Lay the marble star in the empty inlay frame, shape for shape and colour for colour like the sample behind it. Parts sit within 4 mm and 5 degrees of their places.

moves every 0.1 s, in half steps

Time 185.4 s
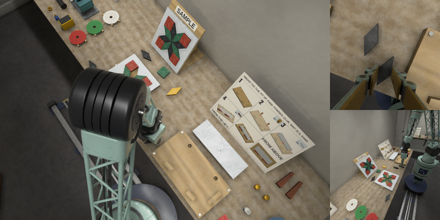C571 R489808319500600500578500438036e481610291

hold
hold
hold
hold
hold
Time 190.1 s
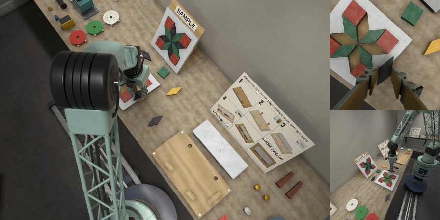C571 R471796380500600498594499466036e466618307

R471502604504484501500
R469502602504486501500
R470504600506486501500
R470508598506484501500
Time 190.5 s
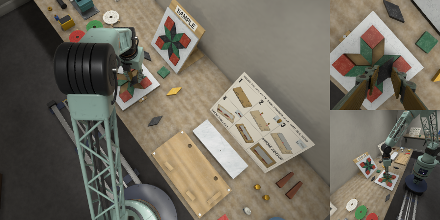C571 R465796401500600498597499477036e462626318

R473516591504484501500
R484522560504488501500
R492524529506492501500
R496514507
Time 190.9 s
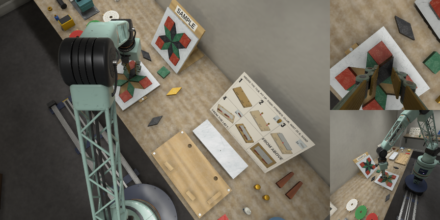C571 R462800412500600499599499485036e460634327

hold
R500500498
hold
hold
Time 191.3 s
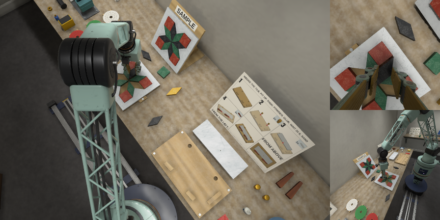C571 R462801412500600500599500485036e460634327

R500502500
R500506502
R500508502
R500510500
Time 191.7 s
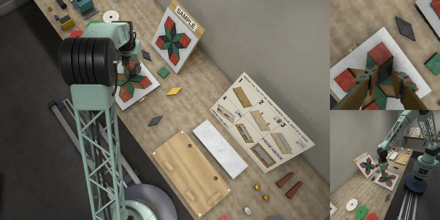C571 R462802412500600500599500485036e460635328

R498510498500498500500
R498512500
R498508500
R500506500
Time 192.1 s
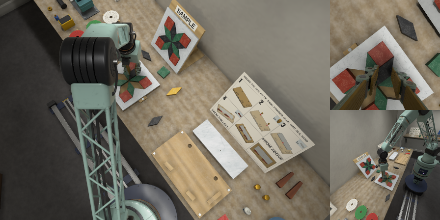C571 R462804412500600500599500486036e460636329

hold
R502502500
hold
R500500500
R500500500500500500515
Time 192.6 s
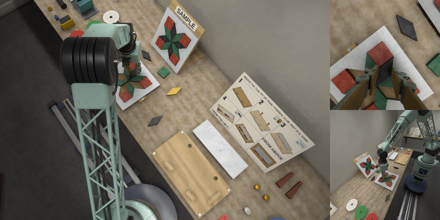C571 R462804412500600500599500486036e460636329

R500500500500500500510
hold
hold
hold
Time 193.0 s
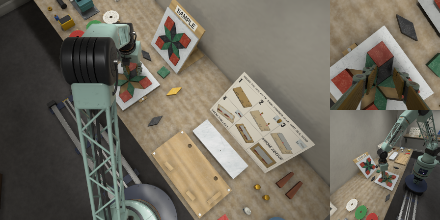C571 R462804412500600500599500486047e461636329

hold
R500480502
R504462509500498500503
R519456537500486500500
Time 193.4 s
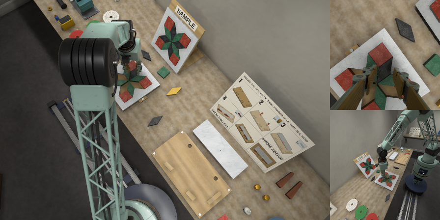C571 R462799414500600501599500487049e461634327

R537472569500472500500
R546488587498466500500
R549500592500464500500
R548508593500464500500
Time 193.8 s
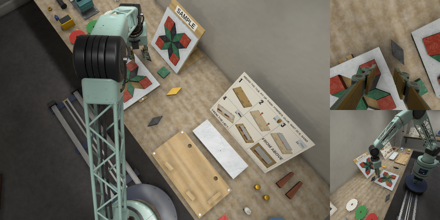C571 R472796431500600499599500512050e465642334

R547514589502464500500
R536520566504470499500
R522524541504480499500
R511516518504490499500
